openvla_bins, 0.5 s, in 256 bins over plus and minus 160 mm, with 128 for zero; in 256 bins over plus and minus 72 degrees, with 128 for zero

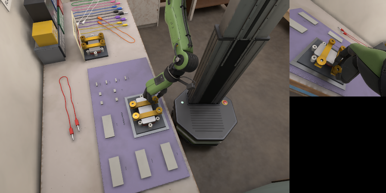R 46 11 758, 1 51 86, -98 19 -9, 15, tips 4 31 123, 25 59 124, 5 64 125, -10 42 56. Base. Camera 728, 1 -51 -86

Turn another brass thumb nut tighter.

128 128 128 128 145 160 0 130 128 127 128 128 128 128 127 127 128 128 128 128 128 128
